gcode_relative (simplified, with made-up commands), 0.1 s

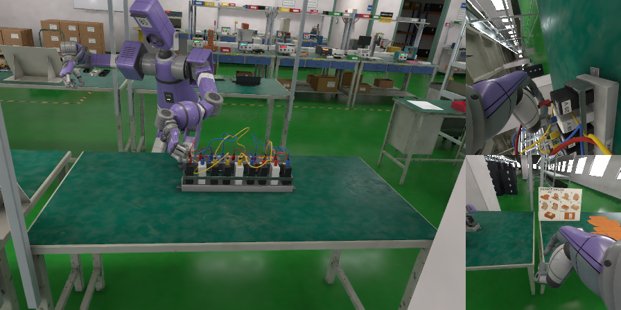R 417 -300 264, -1 49 -87, 100 -2 -1, 9, tips 18 30 106, 18 64 108, 7 43 74, -10 40 66. L 697 375 129, 2 89 -46, -100 4 4, 2, tips 19 -34 106, 18 -57 108, 7 -46 62, -10 -43 56. Base. Camera 1839 770 692, -90 -19 -40, -23 97 7

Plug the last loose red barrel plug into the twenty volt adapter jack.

T1 G91 G1 X0.0 Y0.0 Z0.0 A0.0 B0.0 C0.0 S8.8
T2 G91 G1 X0.1 Y-0.2 Z-1.0 A0.0 B0.0 C0.0 S0.0
T2 M100 (thumb) -0.2 -2.0 -1.6
T2 M100 (index) 0.8 1.9 -1.5
T2 M100 (middle) 0.0 1.0 1.1
